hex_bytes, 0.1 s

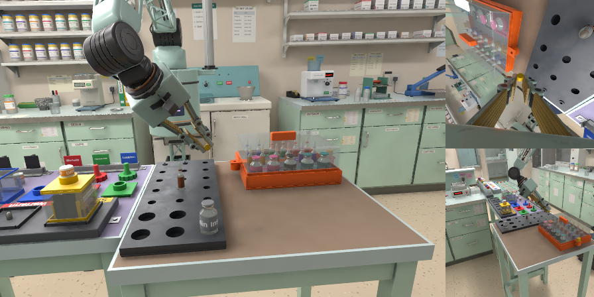R -64 206 766, 44 72 54, -79 59 -13, 16. Base. Camera 306, -1 29 96, 100 3 0

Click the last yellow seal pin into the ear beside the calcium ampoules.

83D7C8812800846653EE8800800800
